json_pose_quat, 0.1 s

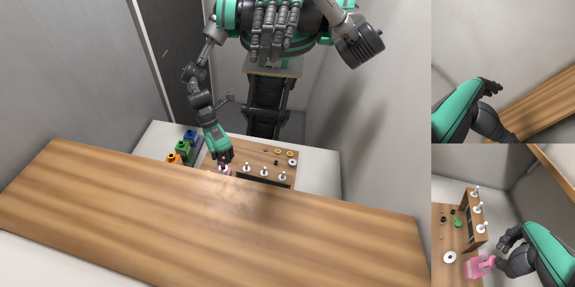R 564 -96 220, 1 1 -100, 69 72 1, 11, tips 15 34 123, 24 61 125, 6 60 125, -10 40 64, -21 39 58. L 582 2 624, 50 0 -87, -87 0 -50, 96, tips 15 12 123, 21 -106 124, 4 -106 125, -13 -107 122, -28 -104 102. Base. Camera 980 46 855, -57 -23 -78, -28 96 -8
{"right": {"position": [0.564, -0.096, 0.220], "rotation": [0.002, 0.373, 0.928, 0.004], "gripper": 0.011, "thumb": [0.015, 0.034, 0.123], "index": [0.024, 0.061, 0.125], "middle": [0.006, 0.060, 0.125], "ring": [-0.010, 0.040, 0.064], "little": [-0.021, 0.039, 0.058]}, "left": {"position": [0.582, 0.002, 0.624], "rotation": [0.182, -0.685, 0.682, -0.181], "gripper": 0.096, "thumb": [0.015, 0.012, 0.123], "index": [0.021, -0.106, 0.124], "middle": [0.004, -0.106, 0.125], "ring": [-0.013, -0.107, 0.122], "little": [-0.028, -0.104, 0.102]}, "base": [0.000, 0.000, 0.000]}

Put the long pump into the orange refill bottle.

{"right": {"position": [0.562, -0.050, 0.227], "rotation": [0.002, 0.312, 0.950, 0.004], "gripper": 0.016, "thumb": [0.015, 0.031, 0.124], "index": [0.024, 0.062, 0.126], "middle": [0.006, 0.062, 0.125], "ring": [-0.010, 0.040, 0.067], "little": [-0.021, 0.039, 0.060]}}
